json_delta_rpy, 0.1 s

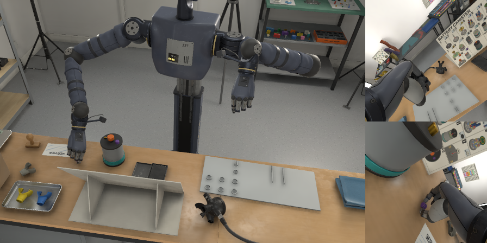R 546 -344 15, 17 -28 -95, 85 52 0, 8, tips 15 30 124, 16 63 124, 7 43 71, -10 40 63, -21 40 57. L 441 299 373, 0 0 -100, -100 0 0, 0, tips 21 -44 80, 17 -48 124, 6 -43 74, -10 -40 66, -22 -38 60. Base. Camera 1375 335 1112, -73 -18 -66, -26 96 3

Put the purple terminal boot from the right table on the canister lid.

{"right": {"position": {"x": -0.1, "y": 0.6, "z": 0.0}, "rotation": {"roll": -3.5, "pitch": -2.1, "yaw": 0.0}, "thumb": {"thumb_x": -0.3, "thumb_y": -2.3, "thumb_z": 0.8}, "index": {"index_x": -0.6, "index_y": 3.0, "index_z": 0.7}, "middle": {"middle_x": 0.0, "middle_y": 0.0, "middle_z": 1.3}, "ring": {"ring_x": -0.1, "ring_y": 0.1, "ring_z": 1.2}, "little": {"little_x": -0.5, "little_y": 0.1, "little_z": 1.6}}}
